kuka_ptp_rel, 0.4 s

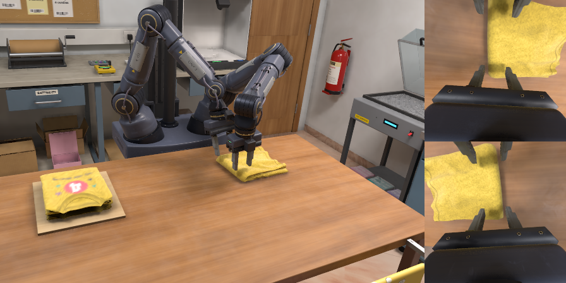R joints -57 37 -15 111 -21 33 57, 379 64 57, 25 11 -96, 6 -99 -9, 46. L joints 2 50 38 84 -48 80 -127, 492 74 56, -9 9 -99, -5 99 9, 46. Torso joints 502. Base. Camera 1470 -568 672, -80 43 -42, 44 90 7

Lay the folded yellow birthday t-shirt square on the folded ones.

R: PTP_REL {A1 0.11, A2 0.00, A3 -0.02, A4 0.02, A5 -0.02, A6 -0.06, A7 -0.10}
L: PTP_REL {A1 -0.10, A2 0.05, A3 -0.01, A4 0.04, A5 0.00, A6 -0.05, A7 0.13}
